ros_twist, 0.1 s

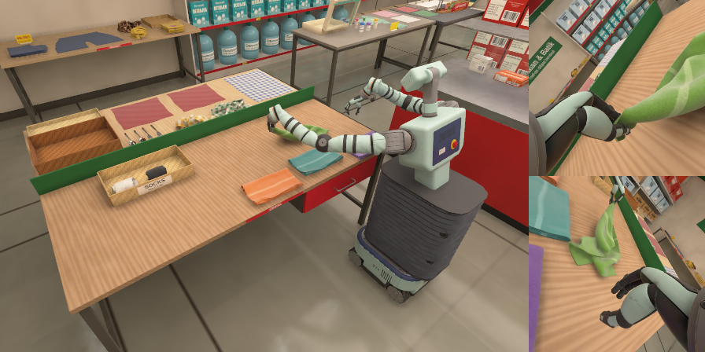R 563 -17 886, -4 -3 -100, 75 66 -5, 33, tips 12 16 105, 18 62 105, 3 63 105. L 730 468 860, 10 -3 -100, -95 29 -10, 0, tips 16 -31 105, 18 -43 106, 4 -34 103. Base. Camera -516 1408 1814, 62 -45 -64, -58 -81 0

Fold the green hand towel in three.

right_twist: {linear: {x: 0.073, y: 0.068, z: -0.024}, angular: {x: 0.10, y: 0.02, z: 0.18}}
right_gripper: {position: 0.030}
right_thumb: {thumb_x: 0.001, thumb_y: -0.015, thumb_z: 0.001}
right_index: {index_x: 0.000, index_y: 0.000, index_z: 0.000}
right_middle: {middle_x: 0.000, middle_y: 0.017, middle_z: 0.010}
left_twist: {linear: {x: -0.004, y: 0.013, z: -0.031}, angular: {x: 0.00, y: 0.00, z: 0.00}}
left_gripper: {position: 0.000}
left_thumb: {thumb_x: 0.000, thumb_y: 0.000, thumb_z: 0.000}
left_index: {index_x: 0.000, index_y: 0.000, index_z: 0.000}
left_middle: {middle_x: 0.000, middle_y: 0.000, middle_z: 0.000}
cmd_vel: {linear: {x: 0.000, y: 0.000}, angular: {z: 0.00}}
